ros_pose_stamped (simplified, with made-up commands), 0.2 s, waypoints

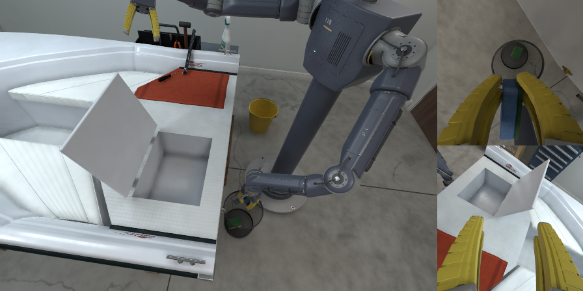R 777 -330 1216, 34 68 -65, 94 -21 27, 89. L 502 221 533, 3 0 -100, 33 -94 1, 24. Camera 893 575 1630, -30 -55 -78, -90 42 5
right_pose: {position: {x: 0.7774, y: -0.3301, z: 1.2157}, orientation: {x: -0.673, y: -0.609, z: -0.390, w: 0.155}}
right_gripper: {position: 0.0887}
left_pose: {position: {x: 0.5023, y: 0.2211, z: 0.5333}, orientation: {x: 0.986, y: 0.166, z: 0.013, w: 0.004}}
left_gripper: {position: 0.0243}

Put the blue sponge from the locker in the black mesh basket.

right_pose: {position: {x: 0.8112, y: -0.3266, z: 1.1976}, orientation: {x: -0.708, y: -0.543, z: -0.419, w: 0.166}}
right_gripper: {position: 0.0849}
left_pose: {position: {x: 0.4969, y: 0.2107, z: 0.4793}, orientation: {x: 0.986, y: 0.162, z: 0.035, w: 0.006}}
left_gripper: {position: 0.0229}
